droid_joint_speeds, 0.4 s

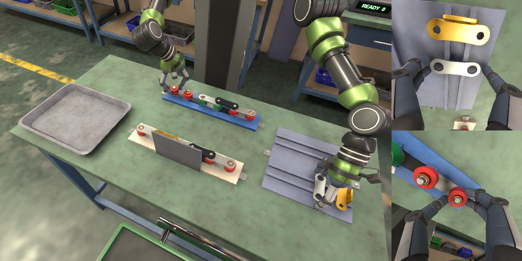R joints -3 -26 106 37 -96 66, 249 -147 884, 0 0 -100, 43 -90 0, 28, tips 0 -23 145, 12 22 147, -12 22 146. L joints 21 15 62 29 -48 130, 570 367 863, -2 1 -100, 97 -25 -2, 98, tips 0 58 146, 12 -57 147, -12 -57 147. Torso joints 816. Base. Camera 884 43 1439, -62 -9 -78, -18 98 2

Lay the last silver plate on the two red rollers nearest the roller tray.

[0.00, 0.00, 0.00, 0.00, 0.00, 0.00, 0.90, 0.000, 0.000, 0.000, 0.000, 0.000, 0.000, 0.000, 0.000, 0.000, -0.01, 0.01, -0.02, 0.00, 0.01, 0.00, 0.22, 0.000, 0.000, 0.000, 0.000, 0.000, 0.000, 0.000, 0.000, 0.000, 0.000, 0.000, 0.000, 0.000]
